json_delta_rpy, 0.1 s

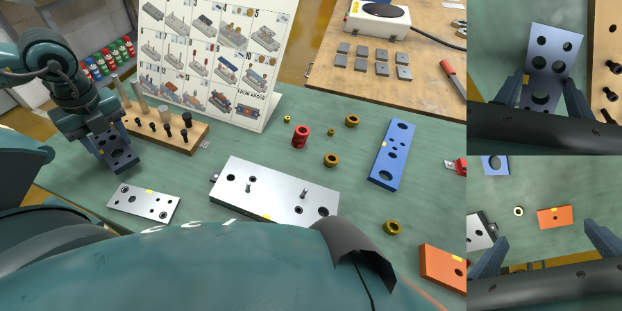R 346 -261 181, 0 0 -100, 0 -100 0, 110. L 271 410 44, 0 0 -100, 92 -38 0, 56. Base. Head 24 52. Camera 98 31 410, 56 25 -79, 41 -91 0

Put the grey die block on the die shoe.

{"left": {"position": {"x": 3.0, "y": -21.9, "z": 5.9}, "rotation": {"roll": 0.0, "pitch": 0.1, "yaw": 1.6}, "grip": 0.42}}
